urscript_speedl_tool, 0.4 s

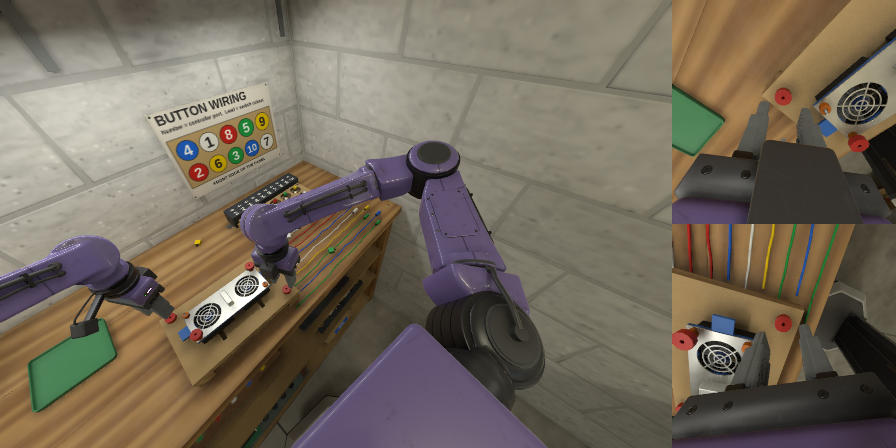R -137 523 299, 0 100 0, 96 0 -28, 36. L -420 522 218, 0 100 0, 98 0 -18, 36. Base. Camera 629, 0 72 69, 100 0 0

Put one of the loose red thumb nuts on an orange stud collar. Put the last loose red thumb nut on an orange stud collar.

speedl(in_tool([0.000, -0.001, 0.021, 0.00, 0.00, 0.00]), a=5) # right
rq_move(156) # right
speedl(in_tool([0.001, -0.002, 0.006, 0.00, 0.00, 0.00]), a=5) # left
rq_move(158) # left
set_base([0.000, 0.000, 0.000])
